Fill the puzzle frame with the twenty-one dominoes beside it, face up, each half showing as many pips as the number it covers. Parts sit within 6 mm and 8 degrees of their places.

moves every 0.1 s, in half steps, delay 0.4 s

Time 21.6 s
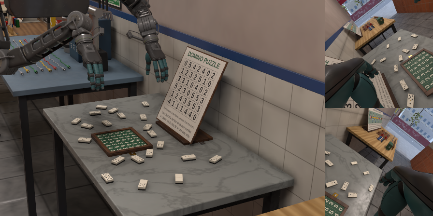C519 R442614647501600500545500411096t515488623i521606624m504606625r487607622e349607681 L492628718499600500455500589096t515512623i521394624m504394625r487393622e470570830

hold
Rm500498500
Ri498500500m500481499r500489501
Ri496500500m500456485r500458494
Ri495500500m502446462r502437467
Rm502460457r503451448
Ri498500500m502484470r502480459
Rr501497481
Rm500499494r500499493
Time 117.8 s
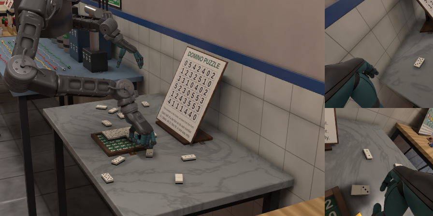C519 R486673637489599509583514446018t517523607i517571608m506543574r490540566e385600618 L459647828500600499400500506096t515512623i521394624m504394625r487393622e351588865

R576504411499464492500
R571508418499466492500
R562514428499472492500
R545522447499478494500
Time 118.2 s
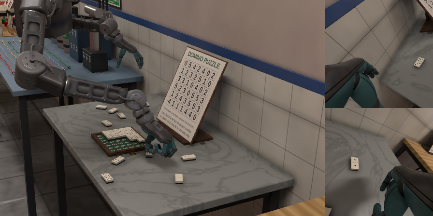C519 R503673616493600503595508471018t517523607i517571608m506543574r490540566e394597615 L459647828500600499400500505096t515512623i521394624m504394625r487393622e351588865

R529526468497484496500
R512526486
R502522498
R500512500
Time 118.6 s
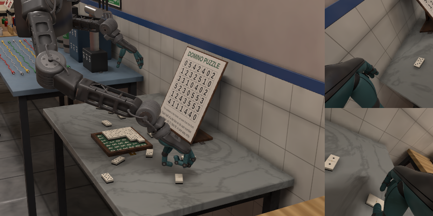C519 R518675599498600501600502493018t517523607i517571608m506543574r490540566e410597619 L459647828500600499400500505096t515512623i521394624m504394625r487393622e351588865

hold
hold
hold
R493504505500498500500
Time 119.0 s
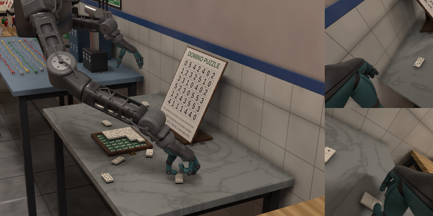C519 R520680596499600500600501498018t517523607i517571608m506543574r490540566e418599624 L459647828500600499400500505096t515512623i521394624m504394625r487393622e351588865

R490506510
R492510510
R493512507502498500500
R497516505
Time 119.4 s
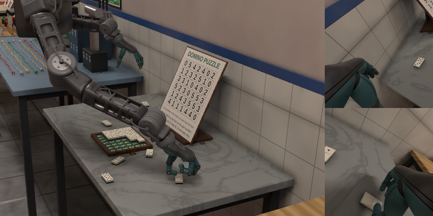C519 R521680596499600500600501498018t517523607i517571608m506543574r490540566e419599625 L459647828500600499400500505096t515512623i521394624m504394625r487393622e351588865

R498518500
R500514500
hold
hold
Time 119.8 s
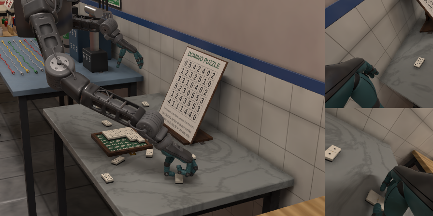C519 R519682598500600500600500500018t517523607i517571608m506543574r490540566e417600624 L459647828500600499400500506096t515512623i521394624m504394625r487393622e351588865

hold
Rt501512500i501488500
hold
Ri501492500
Rt500498499i501498498
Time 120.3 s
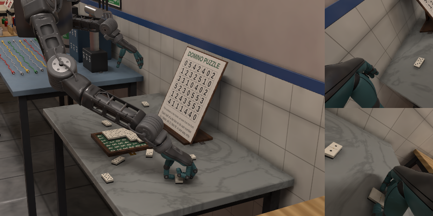C519 R519684598500600501600500500018t517523607i517571608m506543574r490540566e418601626 L459647828500600499400500505096t515512623i521394624m504394625r487393622e351588865

Rt500500497i501496496m500500498r500500499
Rt500503496i501493495m500500497r500500497
R500498500i501495497m500500497
R502492500t500506498i501493498m500500497r500500497
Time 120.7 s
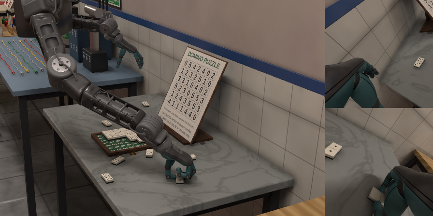C519 R519684598500600500600500500010t517529608i517565610m506543574r490540566e418601626 L459647828500600499400500505096t515512623i521394624m504394625r487393622e351588865

R498478502500502500500t500505498m500500497r500500497
R494460509500504500500i501492497m500500497
R480452522498510500500m500500497r500500497
R463458545498520500500
